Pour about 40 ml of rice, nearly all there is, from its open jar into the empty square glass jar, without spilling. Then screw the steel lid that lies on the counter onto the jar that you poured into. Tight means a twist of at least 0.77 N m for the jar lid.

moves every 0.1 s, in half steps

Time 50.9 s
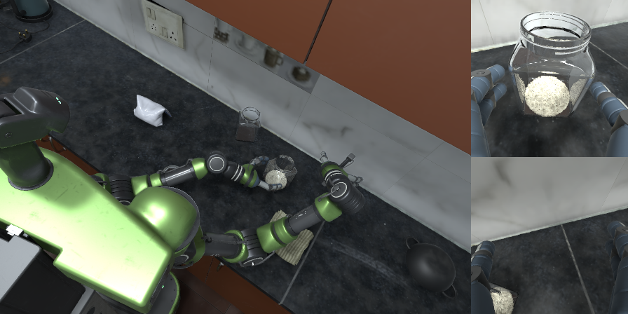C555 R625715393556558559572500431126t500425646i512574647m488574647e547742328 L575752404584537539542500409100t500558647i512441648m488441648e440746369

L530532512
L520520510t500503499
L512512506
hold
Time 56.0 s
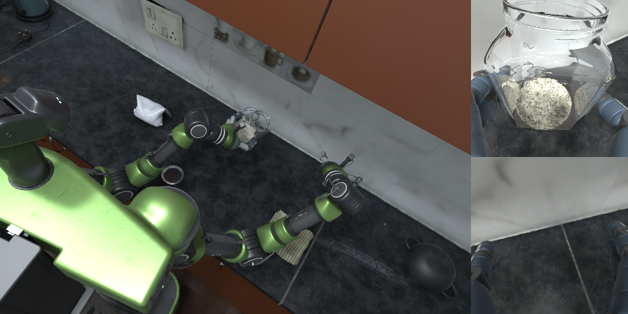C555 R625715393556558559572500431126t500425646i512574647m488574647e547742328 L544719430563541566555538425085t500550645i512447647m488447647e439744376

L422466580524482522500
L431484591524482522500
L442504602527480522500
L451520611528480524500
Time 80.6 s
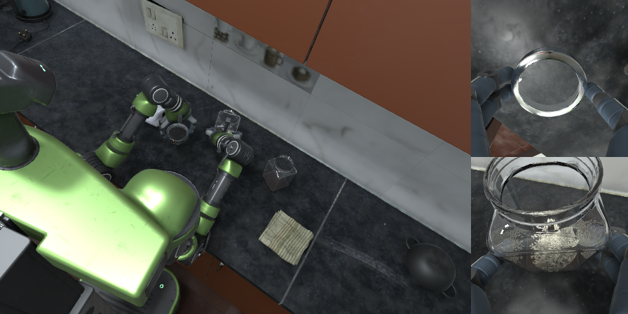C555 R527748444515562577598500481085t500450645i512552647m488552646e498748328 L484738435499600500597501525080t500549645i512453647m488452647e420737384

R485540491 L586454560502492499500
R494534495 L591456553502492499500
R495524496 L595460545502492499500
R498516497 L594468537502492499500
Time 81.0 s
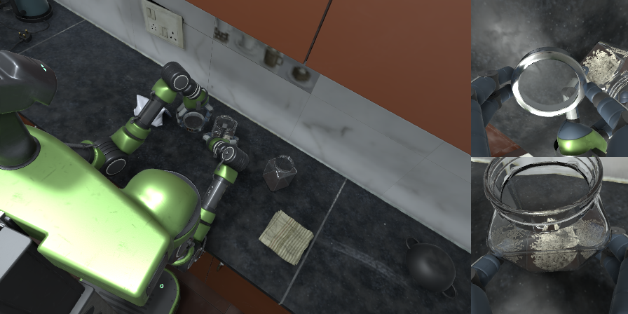C555 R526754443516561577598500480085t500450645i512552647m488552646e496749324 L497732444499600500596501529080t500549645i512453647m488452647e431726392

R498510497 L591478526502490499500
L589488517502490499500
L584496508502490499500
L581504503502490499500
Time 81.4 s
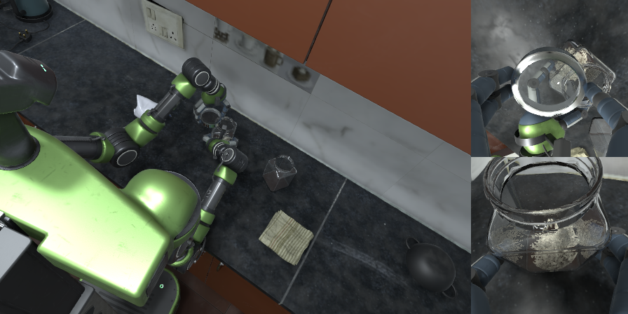C555 R526756443516561577598499480085t500450645i512552647m488552646e496749323 L514728449499600500594501535080t500549645i512453647m488452647e441717395

L570506499502492499500
L559506498502494499500
L540504497502494499500
L526502498
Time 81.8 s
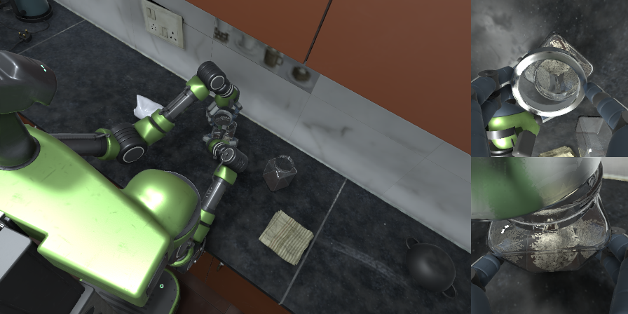C555 R526756443516561577598499480085t500450645i512552647m488552646e496749323 L524730449499600500592501538080t500549645i512453647m488452647e447711395

L513502497
hold
L500498500500500497500
hold
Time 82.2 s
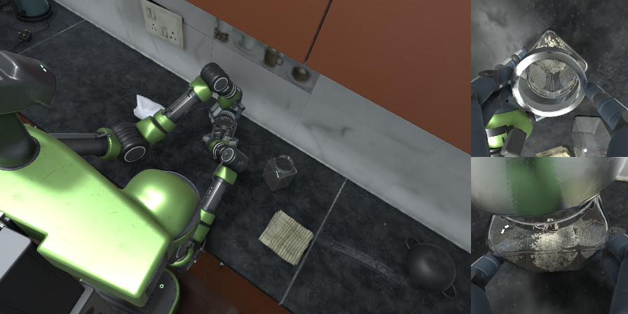C555 R526756443516561577598499480085t500450645i512552647m488552646e496749323 L527730449499600500592500540080t500549645i512453647m488452647e447710395

hold
hold
L499500498t500493500i500506500m500505500
L500502500t500490500i500509500m500508500
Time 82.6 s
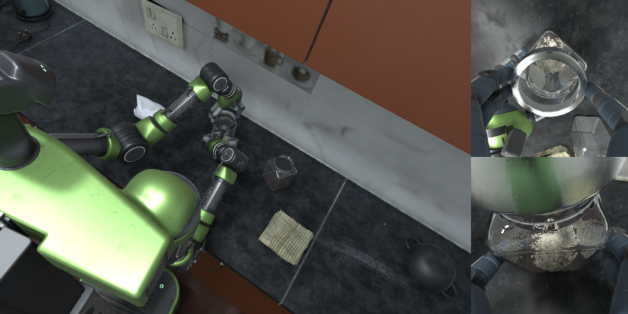C555 R526756443516561577598499480085t500450645i512552647m488552646e496749323 L527730449500600500592500540079t500548645i512453647m488453647e447710395

L503506500t500489500
L503508500i500510500m500508500
L500510500
L500510500
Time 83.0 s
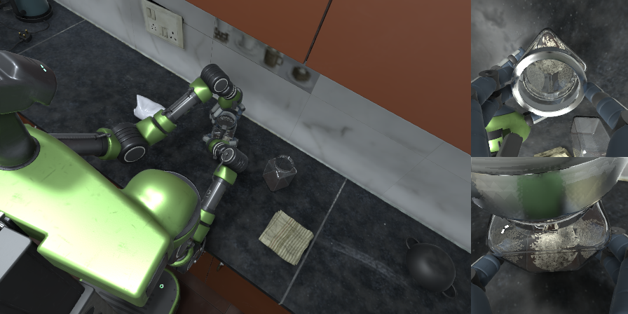C555 R526756443516561577598499480085t500450645i512552647m488552646e496749323 L528732449500600500592500540078t500548646i512453647m488453647e447710395

L497512500
L497512500
L496512498
L497512500
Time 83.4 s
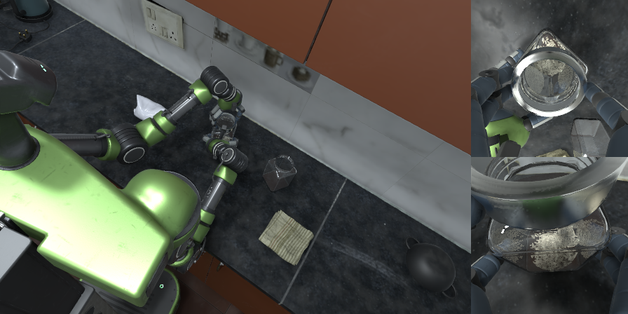C555 R526756443516561577598499480085t500450645i512552647m488552646e496749323 L528734449500600500592500540078t500548646i512453647m488453647e447711394

L497512500
L499512498
L498510497
hold
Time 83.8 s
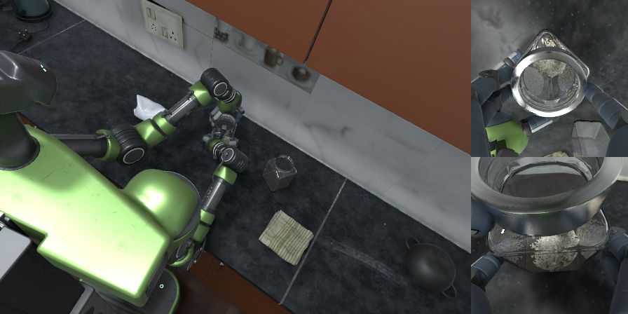C555 R526756443516561577598499480085t500450645i512552647m488552646e496749323 L528736449500600500592500540078t500548646i512453647m488453647e446712394

hold
R499496498 L497498500
hold
hold
hold
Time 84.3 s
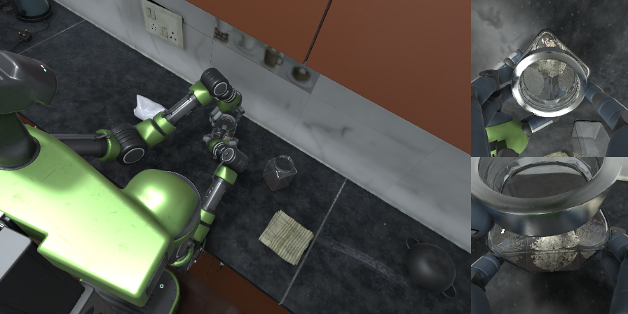C555 R526756443516562577598499480085t500449645i512552647m488552646e496749324 L528736449500600500592500540078t500548646i512453647m488453647e447712394

hold
hold
L496498498500516500500
L496498498500534500500
L496500498500568500500
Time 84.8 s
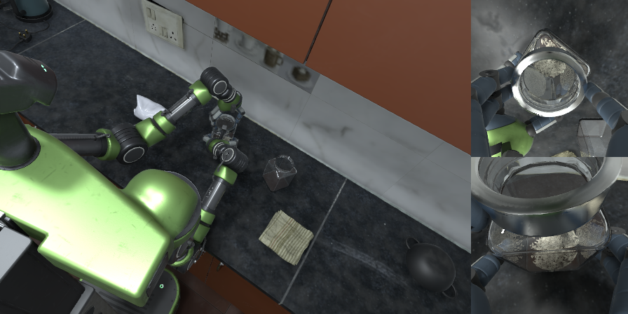C555 R526756443516562577598499480085t500449645i512552647m488552646e496749323 L528736449500600500594500533078t500548646i512453647m488453647e446711395

L496500498500596500500
L496500498500616500500
L498500497499624498500
L499500498499628498500
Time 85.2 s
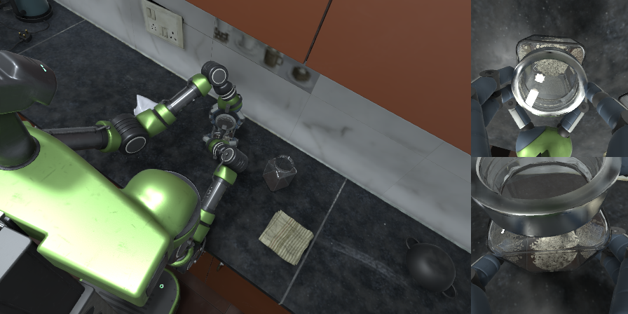C555 R526756443516561577598499480085t500449645i512552647m488552646e496749323 L528736449499600501595501468077t500548645i512454647m488454647e447706400

L498500497497624500500
L498500497497608500500
L496498495497584500500
L496498495499554498500
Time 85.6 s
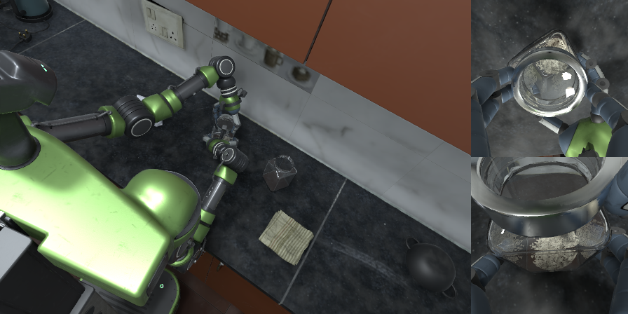C555 R526756443516561577598499480085t500449645i512552647m488552646e496749323 L528736449500600500561500421077t500548646i512454647m488454647e451692406

hold
hold
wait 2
Lt500492500i500507500m500505500
L496498498500498500500t500497500i500502500m500502500
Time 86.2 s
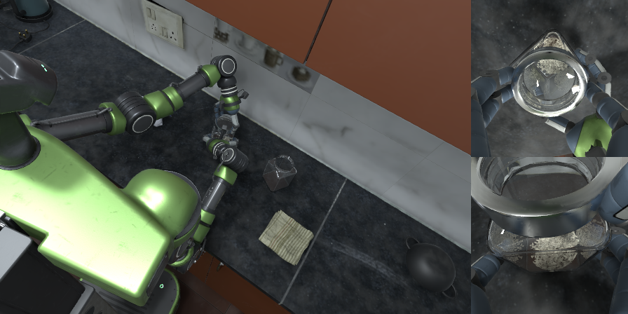C555 R526756443516561577598499480085t500449645i512552647m488552646e496749323 L528736449500600500555500417078t500548646i512454647m488453647e452688407

L496498498500494500500t500501500i500499500m500499500
R497498500502500499500 L496498498500484500500t500502500i500498500m500498500
L496500498500458500500t500504500i500497500m500497500
L496498498500432500500t500504500i500496500m500496500
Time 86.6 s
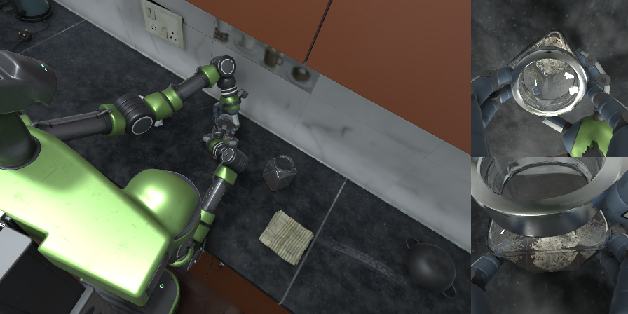C555 R526756443517561577598499480085t500449645i512552647m488552646e496749323 L528736449500600500562501422082t500550645i512451647m488451647e452691406

L496498498500410500500t500505500i500495500m500495500
L496498498502400499500
L498498497502394499500
L498498497500394497500
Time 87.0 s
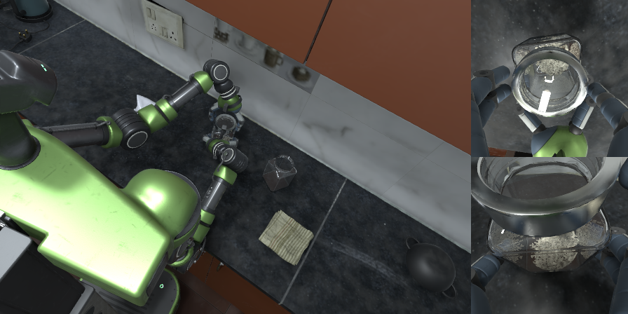C555 R526756443517561577598499480085t500449645i512552647m488552646e496749323 L527736449499600501590501457091t500555646i512447647m488447647e448704401

L499496498500394497500
L499498498500396497500
L499498498502410499500
L499498498502428499500
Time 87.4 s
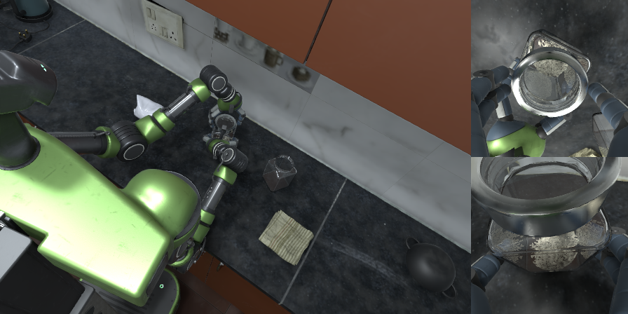C555 R526756443517561577598499480085t500449645i512552647m488552646e496749323 L528736449500600500598500521091t500555646i512446647m488447647e446711396

L499496498502456499500
L497498500500478500500
hold
hold
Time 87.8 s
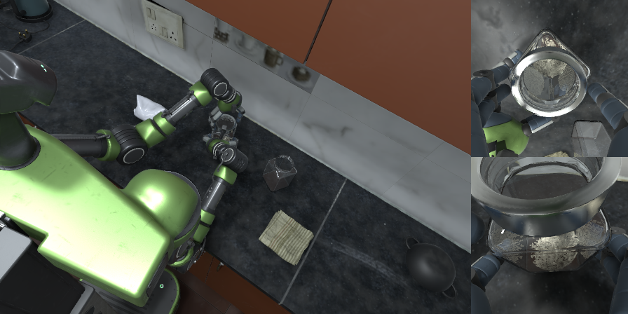C555 R526756443517561577598499480085t500449645i512552647m488552646e496749323 L528736449500600500592500540091t500555646i512446647m488447647e446712394

hold
Lt500496500i500503500m500504500
Lt500495500i500504500m500505500
L498498497500502500500
Lt500495500i500504500m500505500
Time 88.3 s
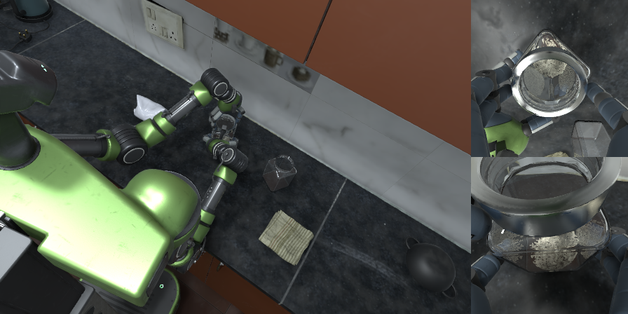C555 R526756443517561577598499480085t500449645i512552647m488552646e496749323 L528736449500600500592500539083t500551645i512450647m488451647e447712394

L496498498500506500500t500495500i500504500m500505500
L497498500500510500500t500499500i500504500m500505500
L497498500500526500500t500501500i500504500m500499500
L496498498500544500500i500500499m500499500
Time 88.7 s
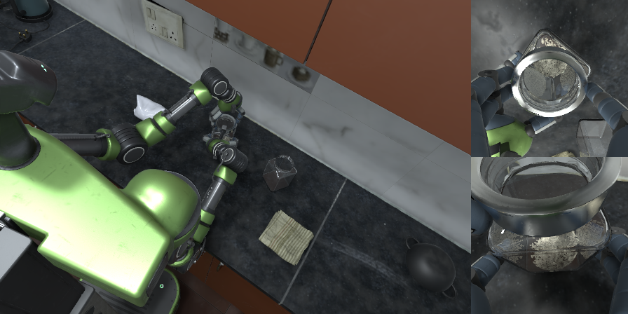C555 R526756443517561577598499480085t500450645i512552647m488552646e495749323 L528736449499600500594501534080t500550645i512452647m488453647e447711395

L496498498500572500500t500495500i500502500m500503500
L496498498500594500500t500490500i500505500m500507500
L499498498499610498500t500488500i500508500m500509500
L499498498499618498500i500508500
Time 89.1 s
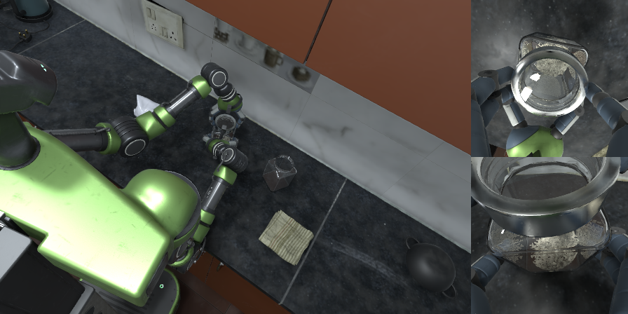C555 R526756443517561577598499480085t500450645i512552647m488552646e496749323 L528736449499600501598501480078t500548645i512453647m488453647e447707399

L498498497499620498500t500489500i500509500m500509500
L498498497499616498500
L498498497499600498500
L498498497499580498500
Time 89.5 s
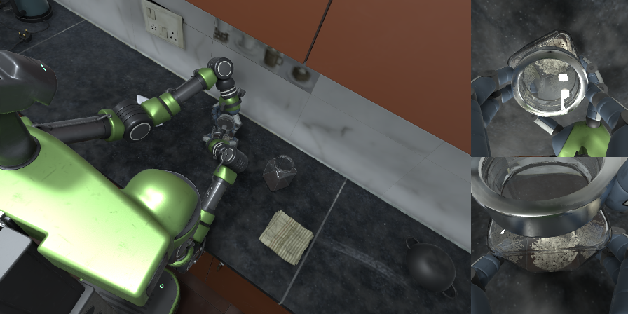C555 R526756443517561577598499480085t500450645i512552647m488552646e495749323 L528736449499600501568501427077t500548646i512453647m488454647e450695405

L496496495499550498500
L496496495499526498500
hold
L496496498
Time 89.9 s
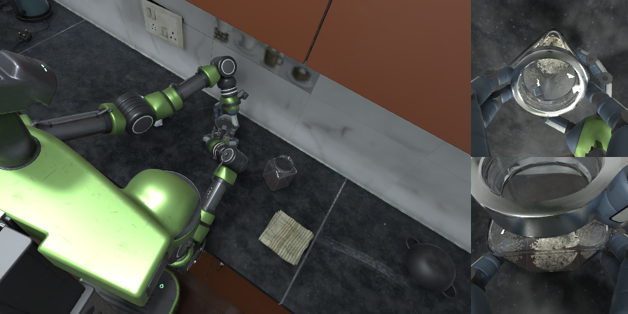C555 R526756443517561577598499480085t500450645i512552647m488552646e495749323 L528736449500600501555501417077t500547646i512453647m488453647e452689406

hold
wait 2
Lt500495500i500505500m500505500
L496498498500498500500t500499500i500500501m500500501
L496498498500494500500t500502500i500498500m500498500
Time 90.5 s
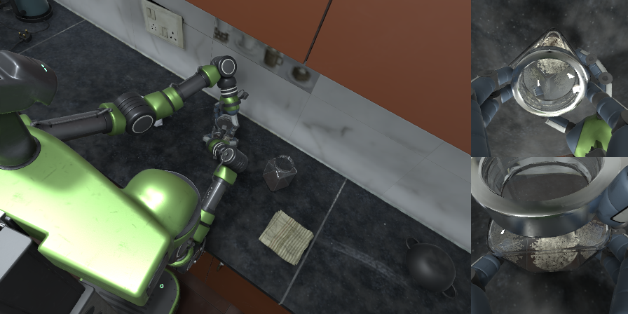C555 R526756443517561577598499480085t500450645i512552647m488552646e495749323 L528736449500600501555501417079t500548646i512451647m488452647e452688407

L498498497500484500500t500503500i500497500m500497500
L496498498499458498500t500504500i500497500m500497500
L497498500499432498500t500506500i500495500m500495500
L496500498500410500500i500496500
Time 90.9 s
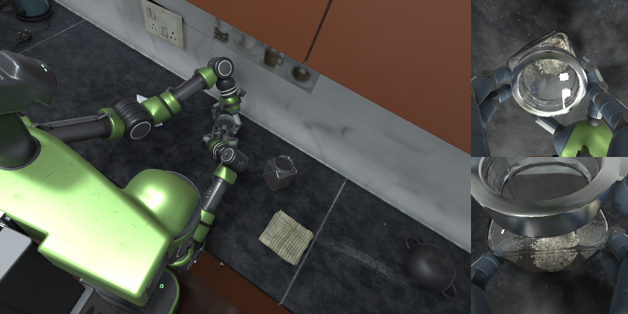C555 R526756443517561577598499480085t500450645i512552647m488552646e496749323 L528736449499600500574501433088t500553646i512448647m488448647e450694405

L496498498500400500500
L498498497502394499500
L499498498500394497500
L499498498500394497500
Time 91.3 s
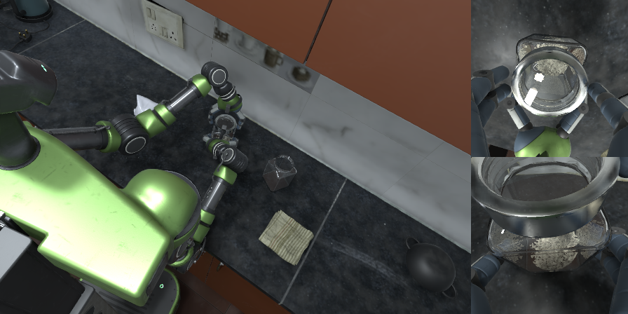C555 R526756443517561577598499480085t500450645i512552647m488552646e496749323 L528736449499600500599501486092t500555646i512446647m488446647e447706400

L499498498502396499500
L499496498502410499500
L499498498502428499500
L497496500502456499500
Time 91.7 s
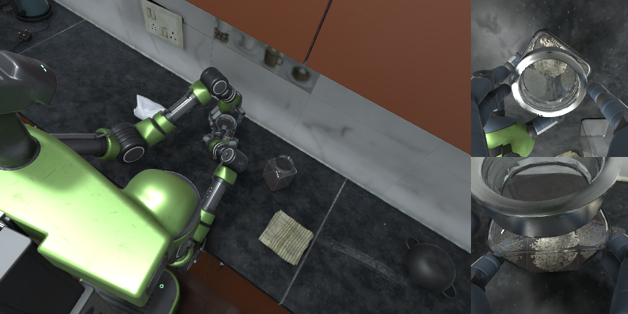C555 R526756443517561577598499480085t500450645i512552647m488552646e496749323 L528736449500600500594500534092t500555646i512446647m488446647e446711395

hold
L498498497500492500500
hold
hold
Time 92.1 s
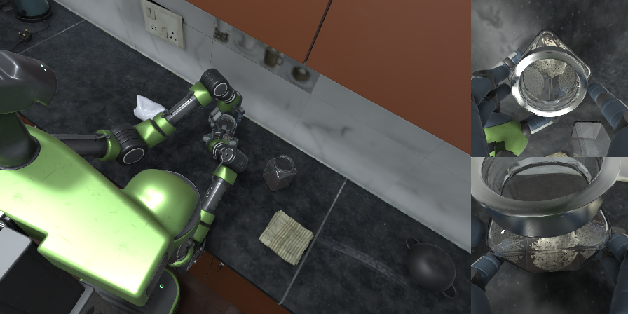C555 R526756443517561577598499480085t500450645i512552647m488552646e496749323 L528736449500600500592500540092t500555646i512446647m488446647e446712394

L497498500
Lt500495500i500504500m500504500
L497498500500502500500
Li500504500
Lt500495500i500505500m500504500
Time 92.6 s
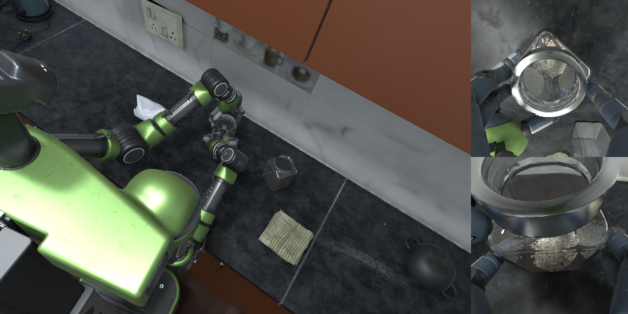C555 R526756443517561577598499480085t500450645i512552647m488552646e496749323 L528736449500600500592500539084t500551646i512450647m488450647e447712394

L496498498500504500500t500495500i500505500m500504500
L496498498500506500500
L496498498500518500500t500501500i500499500m500504500
L496498498500534500500t500497500i500502500m500501500
